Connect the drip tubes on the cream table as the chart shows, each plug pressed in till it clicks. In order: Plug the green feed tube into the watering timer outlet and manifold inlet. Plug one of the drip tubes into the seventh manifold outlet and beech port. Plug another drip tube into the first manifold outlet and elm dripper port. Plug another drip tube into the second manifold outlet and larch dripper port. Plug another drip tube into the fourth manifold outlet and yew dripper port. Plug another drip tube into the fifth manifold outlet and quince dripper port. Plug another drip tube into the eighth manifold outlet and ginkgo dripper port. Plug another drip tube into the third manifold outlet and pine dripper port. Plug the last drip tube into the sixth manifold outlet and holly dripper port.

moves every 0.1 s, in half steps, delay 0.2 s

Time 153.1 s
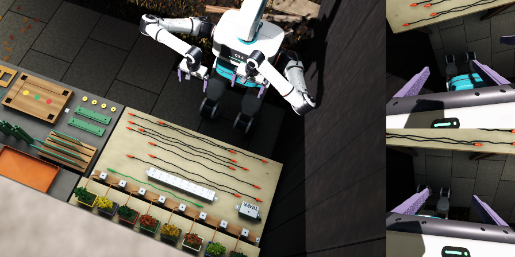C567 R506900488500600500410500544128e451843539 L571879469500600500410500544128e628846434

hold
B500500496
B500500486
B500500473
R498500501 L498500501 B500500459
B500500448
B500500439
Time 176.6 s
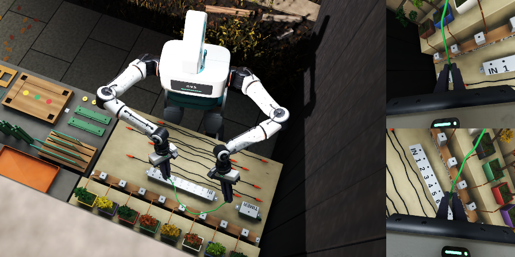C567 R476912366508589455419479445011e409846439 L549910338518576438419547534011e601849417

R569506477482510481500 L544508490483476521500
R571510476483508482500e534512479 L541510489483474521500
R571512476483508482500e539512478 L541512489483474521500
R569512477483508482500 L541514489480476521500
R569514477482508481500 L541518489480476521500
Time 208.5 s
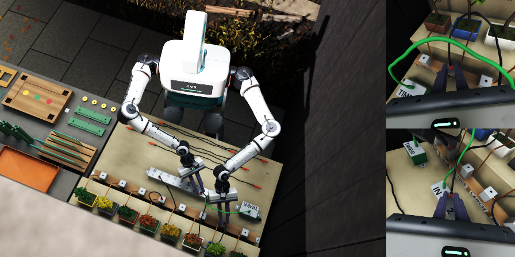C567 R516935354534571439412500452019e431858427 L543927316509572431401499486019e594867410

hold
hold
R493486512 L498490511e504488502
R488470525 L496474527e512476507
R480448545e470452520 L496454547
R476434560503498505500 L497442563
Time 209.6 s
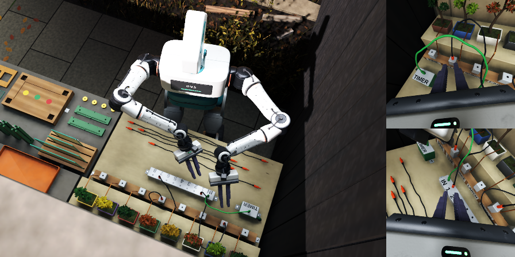C567 R511917370529578445414496449019e425840434 L543912333509571430401499486019e603859415

R458468563526486528500 L524466564502500496500e534478528
R451476555524488525500 L525470558508508490500e531480527
R451482545522490521500 L524474549513518484500
R459488535520492518500 L523480540517524479500
R466490528516494516500 L521484534517524476500
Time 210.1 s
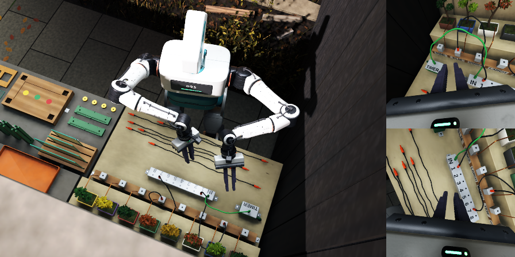C567 R500906388511594468424488437019e425831439 L550901351510573432401504491019e613854423

R466490525513496515500 L522488529517524476500
R466492525512494514500 L525490529519524478500
R468492524513494513500e500490507 L528494527519524478500
R469492526513494513500 L530498523519524478500
R469492526512494514500 L534500518517524476500
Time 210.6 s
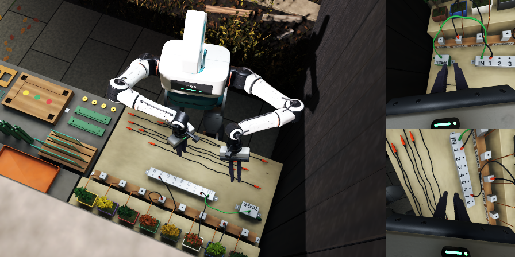C567 R491903396499598482430486430019e424830440 L556897360511581442405525516019e617850428

R466494525512494514500 L536504517517526476500
R466496525512496514500 L535510515517526476500
R468498524512496514500 L533512513517524476500
R468502524512494514500 L532514512519524478500
R468506524512494514500 L532518507519524478500
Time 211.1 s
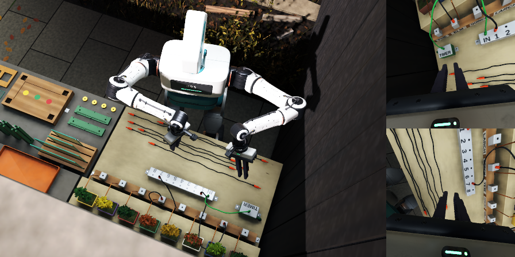C567 R482901403488599492435486425019e423828442 L565898365517587453419540544019e620850431

R470512523513494513500 L529522507517524476500e497496499
R471516522513494513500 L524526507516524477500
R473522521512494514500e508502494 L521528505516524477500
R476526521512494514500 L519530504517526476500
R478528517512494514500 L517532503519526478500
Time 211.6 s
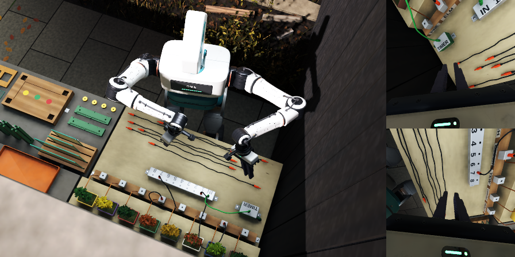C567 R473904409476597502441487420019e423829441 L573904367526589463442545567019e620850431

R479530515512494514500 L514534503517524479500
R481532515512494514500 L513534501516524477500
R483532514512494514500 L513534501516524477500
R481532515512496514500 L511534502516526477500
R482532512512496514500 L510534500517526476500
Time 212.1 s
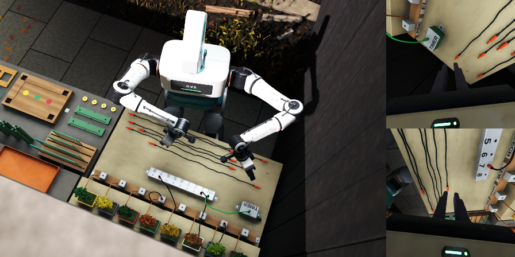C567 R468911413465593510447489416019e426832438 L577912368536588469467543584019e617851427

R483532511512494514500 L507534500519524478500
R483534511511494512500e520516486 L507534500517524479500
R485536513512494511500e521518485 L507534500516526477500
R486534512513494513500 L506536501516526477500
R487536509512494514500 L506536501517524479500
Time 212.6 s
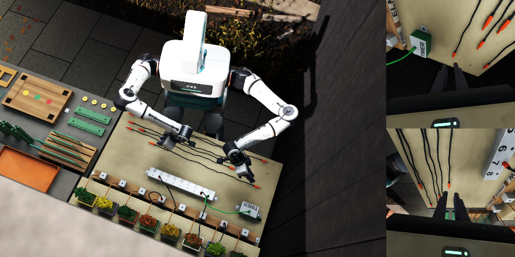C567 R463921417451585519453493412019e431837434 L580923368549583474500530595019e612853422

R488536508511494512500 L506536501517524479500
R491538508511494512500 L504534499516526477500e470504481
R493540507511494512500 L502536499516526477500
R493540505511494512500 L502538499515522480500
R495540503508496509500 L502538499513518484500
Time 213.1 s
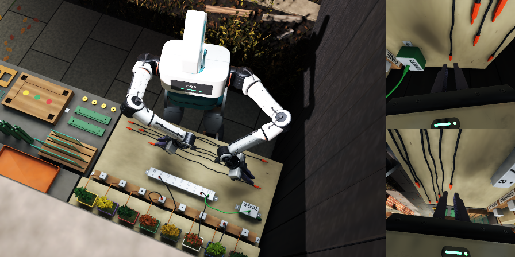C567 R460932420440576525458498409019e438845429 L581932368560575473528512595019e605855417

R497536502505498507500 L500532500508512490500
R498528501502498503500 L500524500504506495500
R500514500 L500514500
R500504500
hold
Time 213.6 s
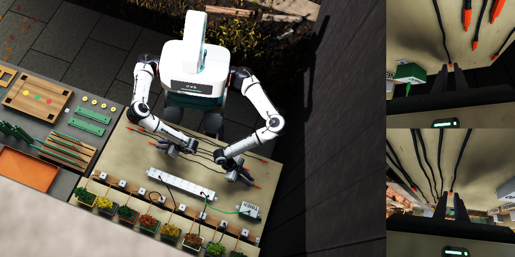C567 R459941421434570528461501408019e444854426 L581941368565570472540500592019e599859413

hold
R486502505e492490503 L514502495
R471506510500502500500 L527504489500498500500
R467514513 L530514487
R473522511 L524522489500498500500
R483522507 L515522494
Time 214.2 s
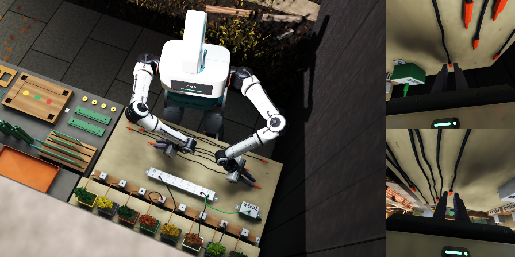C567 R456941422435570528461500408019e441853426 L584942367565570472539500592019e601860414

R494516502 L506516498
R500510500 L502508499
R500504500
hold
R500500500500500500481 L498502501500500500481
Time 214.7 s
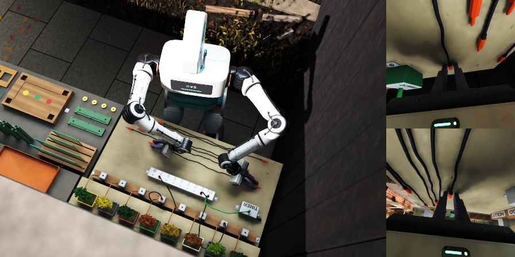C567 R452946423435570528460500408019e439855426 L588946365566570473538500592019e602862414

hold
hold
hold
hold
hold
hold
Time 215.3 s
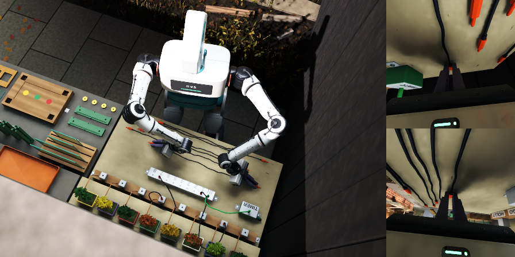C567 R452946423435570528460500408010e439855426 L588946365566570473538500592011e602862414

hold
R505486497498502497500 L497486502499498503500
R510466493495502493500 L491468504500496507500
R516444484489506488500 L481444504497490517500
R522430475483508482500e470440523 L472432505495484525500e522462521
R523426467481510479500e467436530 L465426502493482529500
R525428461481510479500e464450529 L460428501493482532500
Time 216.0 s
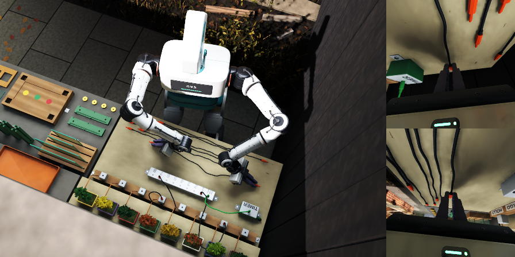C567 R454939421439575527458498409010e435850428 L585940366562574474535503594011e604859416

R524432454480510477500e468460527 L457432500494480531500
R525436451480510477500 L454436497494480531500
R526440446480510477500 L451438495493482532500
R525442441478510479500 L448440494493482532500
R526446439478510479500 L442444493494482531500
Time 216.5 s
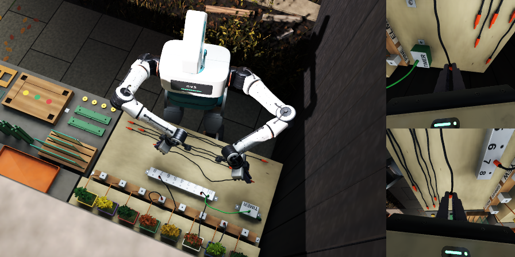C567 R460921411456588517450492414010e427836435 L575922366545587478517516597011e608851421

R528450438480510477500 L438446491494482531500
R527454433480510477500e492488510 L437450490493482532500
R527456430477510477500e496488508 L436454491493480532500
R529460429477510477500e496494505 L431458491493482532500
R531464428479510476500 L427460489493482532500
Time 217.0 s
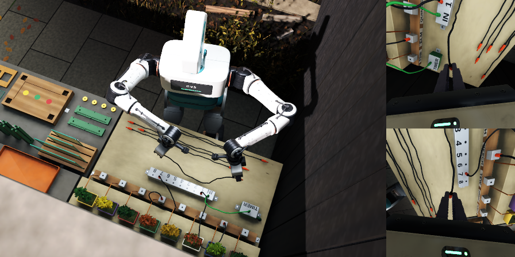C567 R468905393479598501439487422010e423833439 L558905364519596478491524597011e608847422

R531468425480510477500 L427466489493482532500e488490496
R532472423478510479500 L424472489493482532500e488492496
R533476421477510477500 L422480488493482532500e485498493
R532482420477510477500 L419490488493482532500
R532490420477510477500 L417502489493482532500
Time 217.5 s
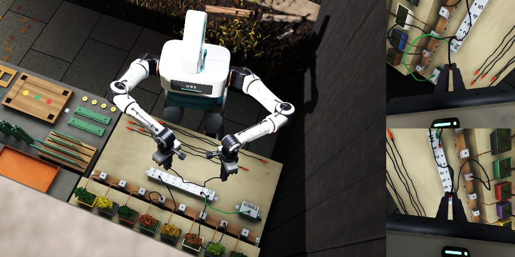C567 R477895373499598482429487431010e424833438 L538895361495596472467525591011e604844420

R534496419477510477500 L420516489493482532500
R534508419477510477500e505522487 L430536490493482532500
R533522421477510477500e503526486 L440554490491482533500
R530540431477510477500e493536486 L457568493491482533500
R527556440477510477500e485542486 L468576495493482532500
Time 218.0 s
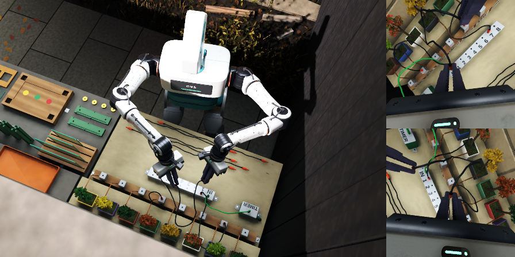C567 R486893351517591462420491441010e426838434 L517897358473589463445518582010e601849417

R519570453477510477500e476542490 L479582497493482532500
R515580468480510477500e471540496 L487582499493482532500
R509582484483506482500e476536497 L494578502495486525500
R505574494489504488500 L497568502497492517500
R502554499495502493500 L498550501
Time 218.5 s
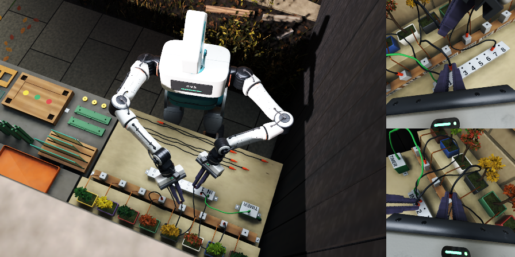C567 R492909336530576443413497450010e423849431 L508918357457575450428504569010e608862418

R501534502 L502530499
R499516503 L502514499
hold
hold
hold
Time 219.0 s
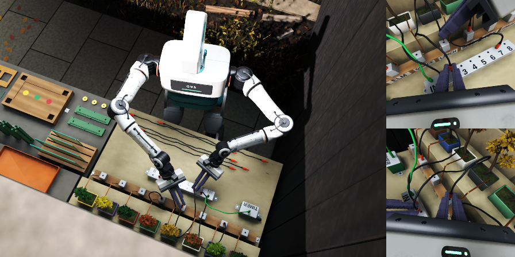C567 R493922335534571439412500452010e421855430 L508930357453571448426500567011e610870418

R500506500 L500506500
R500512500 L500510500
R500516500 L502514499e500500500
R500514500 L502514499
R500512500 L500512500
R500510500 L501510502
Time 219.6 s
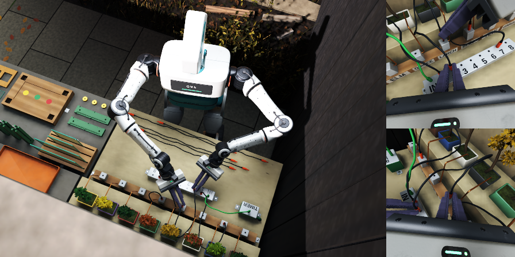C567 R493924335533572439412500452010e421856430 L508932357453571448426500567011e609871418

hold
R500508500 L501508502
L502508499
hold
R500510500
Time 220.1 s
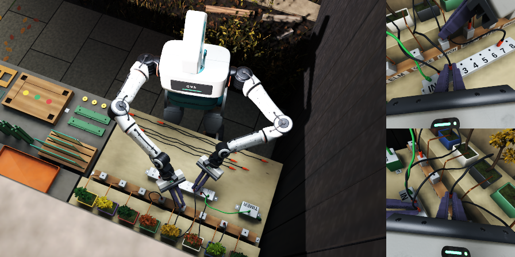C567 R493925335534571438412500452010e421857430 L508933357453570447426500567011e609872418

R500516500 L503514501
R499524503e503502498 L503524501
R499530503 L503530501
R499532503 L503530501
R499536503 L503534501
R499538503 L503536501
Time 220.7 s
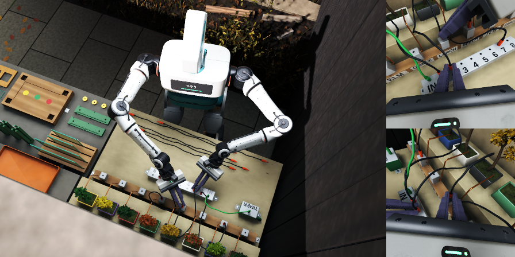C567 R493926335534570437412500452010e421857430 L508934357452570447426500567011e610873418

R498532504 L505528504
R497528507 L508528504
R497520507 L508520504507498495500
R498512504 L505510504
R499504503 L504504502
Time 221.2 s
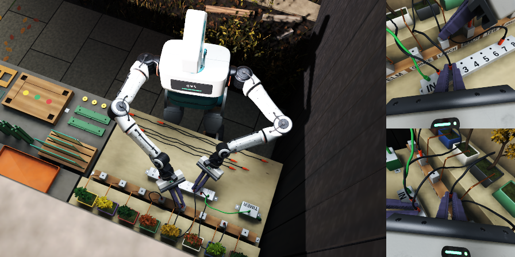C567 R493928335535569436412500452010e420858430 L508936357451568446426500567011e610874418

R499498503 L503498501
L503496501
hold
hold
R501498502500500500510 L503496501500500500510
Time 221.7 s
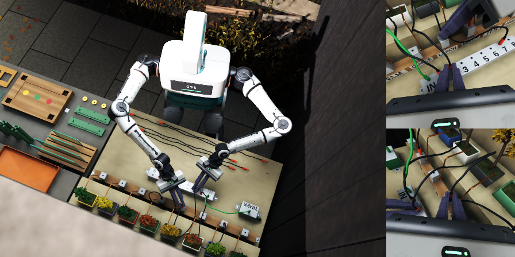C567 R493928335534571439412500452010e421857430 L508936357453571447425500566011e609873418

R501498502500500500509 L503496501500500500509
hold
hold
R498498501
hold
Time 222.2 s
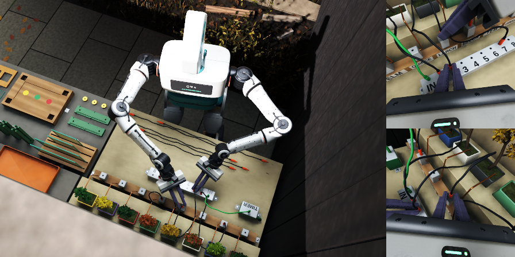C567 R493927336534572439412500452020e421857430 L508936357453571448425499566020e609873418

hold
R500502500
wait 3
R495488511 L503494505
R488472525 L511486512
R479450544e463454528 L519472521
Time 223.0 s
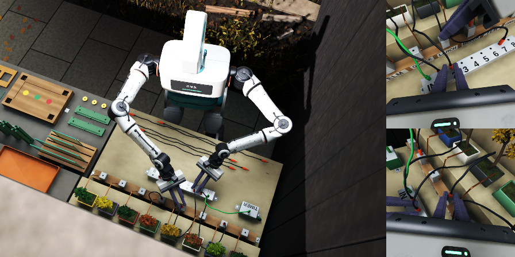C567 R493927336534572439412500452019e421857430 L508935357453571448425500566020e609873418

R480438562e456444538 L522464529
R490434574e457442544 L524458532501504494500
R503438583 L527460532503508486500
R517444585 L527460532504512478500
R526450584 L524462532507516471500
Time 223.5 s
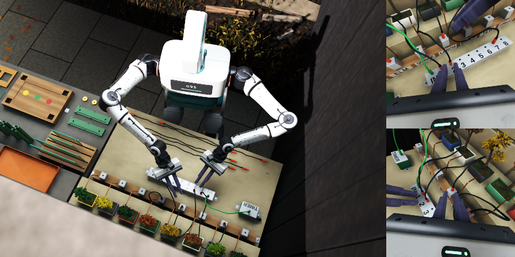C567 R489914349534571438412500452019e411846438 L513927363454572448426501567020e615869422

R529456585505498504500e501454526 L521462534510518469500
R527458586508496509500e510450525 L522462536510518469500
R519462589517492518500e516452523 L524464535507518468500
R503468590523488523500e515460521 L525466534507518468500
R478480585525488526500e501472523 L529468531507518468500
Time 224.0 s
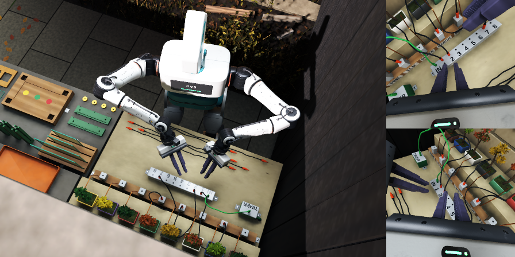C567 R494900372532574440413498451019e408833446 L520916372466585459438513578020e614857423

R454492578525488526500e490484524 L530468530509518470500e480460499
R438498572525488526500e480492524 L534470528509518470500
R430502567525488526500e480496521 L537474526507518468500
R428506564526488528500e481498518 L541478525507516468500
R426506562526488528500e484498516 L545482523509516470500
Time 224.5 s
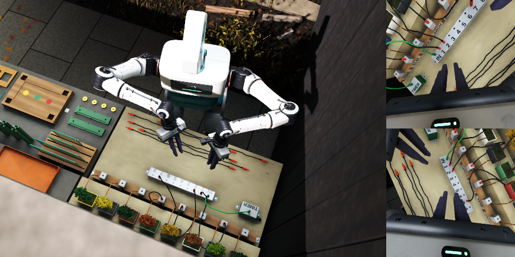C567 R486896394518590460420490441019e407826453 L528907381486594469458522588020e610847423

R425506561526488528500e487496516 L545492523509516470500
R425506561526488528500e489496515 L545504523507518468500
R425508561525488526500e489498512 L540518519506518469500
R426510562525488526500e491500511 L532532515507516471500
R427514560526488528500e493502507 L525544512509516470500
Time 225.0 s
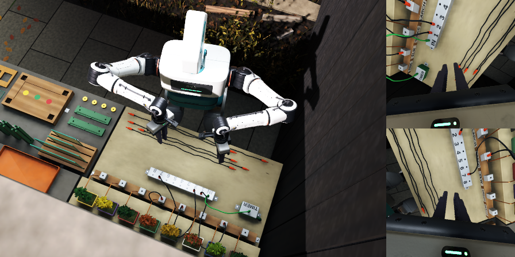C567 R468897409500598480429486431019e402826458 L539904387507597476478525594020e606842423

R429524559526488528500e496504501 L520546508507518468500
R434536555526488528500e497508492 L516548506506518469500
R440550551525488526500e503512483 L513548505507516471500
R446558544525488526500 L512550507507516471500
R448562541524490527500 L511550505507518471500
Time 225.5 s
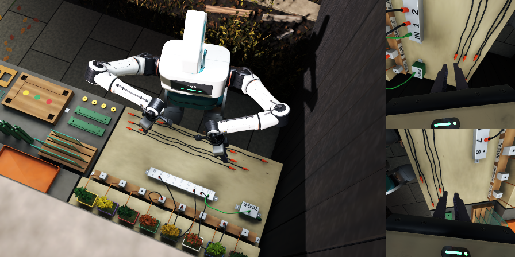C567 R447903427474596503442487419019e399827460 L547915391533592479503521598020e598843418

R449566539524490527500 L509550503509518470500
R454570539525488526500 L507548503507518471500
R459574533524488525500e536534446 L505550504507518471500
R464576529521488524500 L504550502507516471500
R476574521516490520500 L503546501506514477500
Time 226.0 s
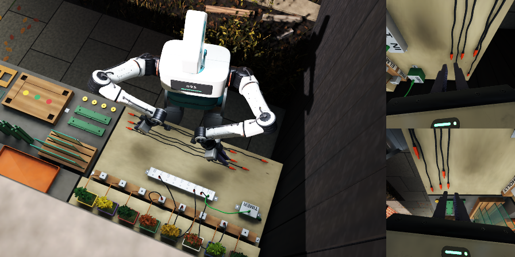C567 R433920438450584520454494411019e403834450 L549929392554581478524510597020e584848411

R486570512513494515500 L503540501503510483500
R493552505507496507500 L503530501502506492500
R497530502 L500518500
R498514501500500500500
L500502500
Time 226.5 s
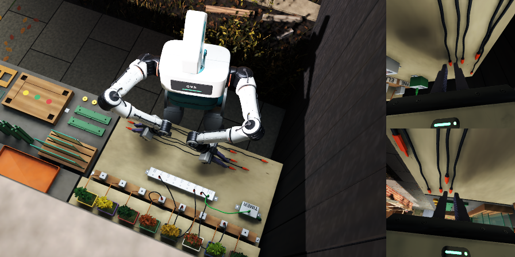C567 R426939443434570528461500408019e413846437 L550940392566571475535500594020e571856407

hold
hold
R487502506 L512502497
R473506511500498500500 L525504490
R469514511 L528514488500502500500
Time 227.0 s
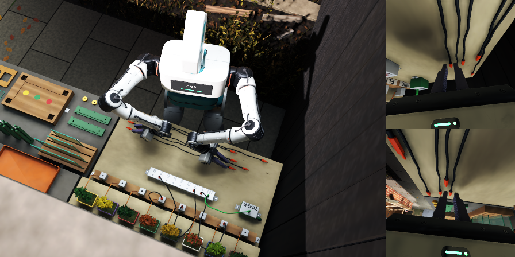C567 R426941443434570528461500408019e413847436 L550941392566571475536500593020e571857407

R473522511 L522522490e510504500
R485522506 L513522494
R495516503 L502514496
R500508500 L500510500
R500504500
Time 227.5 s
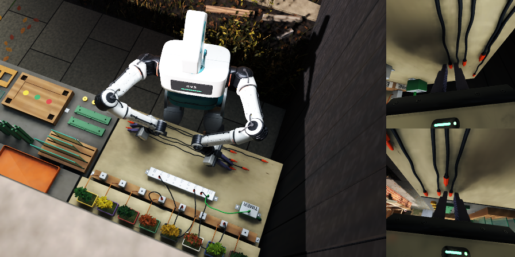C567 R420945445434570527462500407019e408849438 L556945390566571474536500593020e575857407

hold
R500500500499498498481 L500502500500500500481
hold
R500500500500500500500
hold
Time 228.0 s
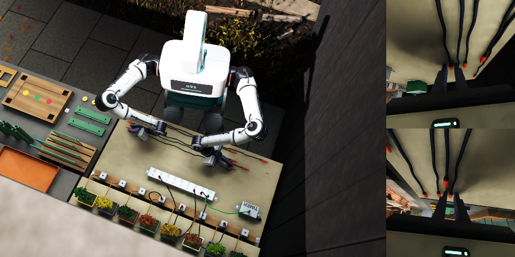C567 R420946446434570527463500407019e408849438 L556946390566571474536500593020e575858407

hold
hold
hold
hold
R505484497499502498500 L497486502501498502500
R510466493495504496500e492468517 L491470504500498507500
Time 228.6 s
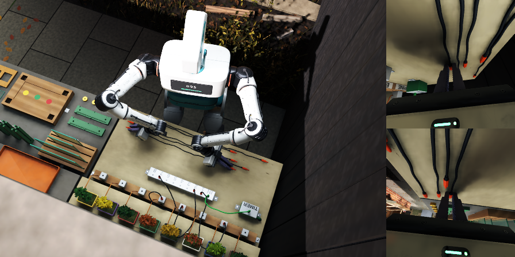C567 R420946446434570527463500407010e408850438 L556946390566570474536500593011e575858407

R516444484487506487500e475450539 L482446502500494517500
R519426475480510482500e459442560 L473430499499488527500
R520420465478514479500e453448569 L466424497498486533500
R518424456477516477500e457460568 L464426493498486533500
R515428448477516477500 L462428490498484533500
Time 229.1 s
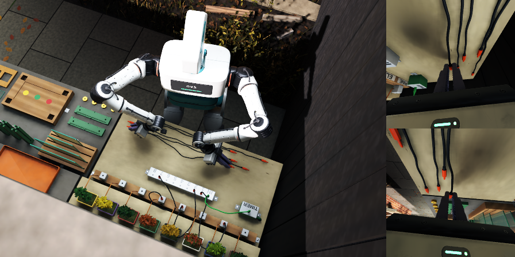C567 R423934442442578522458495409010e403840446 L552935390558578477531504595011e581851409

R515432444475514478500 L458430485498484533500
R516436438475514478500 L456434482498486533500
R515440434475514478500 L452436479498486533500
R515444429475514478500 L448440477497486534500
R514448425475514478500e492494520 L444444475497486534500e507486510
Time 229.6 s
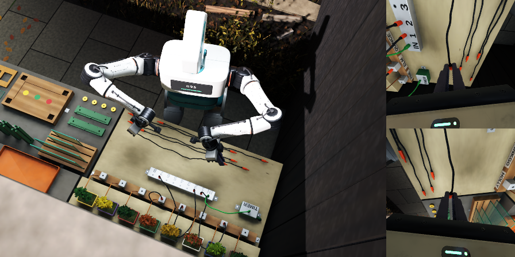C567 R428915428463593510444486419010e393833462 L541916387534592482515514598011e591843415

R515452422475514478500e496496515 L440446473498486533500e502486506
R515456419474514476500e494500509 L438450472499486534500e497494502
R516460417474514476500 L435456469498486536500e497500499
R516464417474514476500 L433462469497486534500e493500497
R517470415474514476500 L429470466497486534500
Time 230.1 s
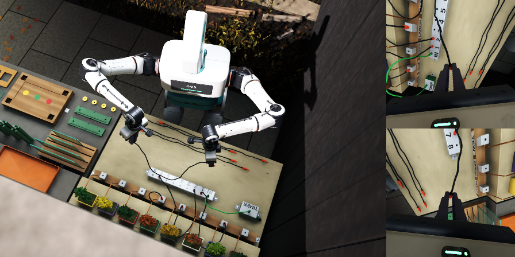C567 R432901407484598491430483431010e390832467 L526900380505598483496517598011e593840417

R517476411473514478500 L425480464497486534500
R517484408474514479500 L425496464497486534500
R519492407474514476500e501512484 L426510466498486536500
R517504408474514476500 L432534471498486536500
R517516411473514478500 L441554475498486536500
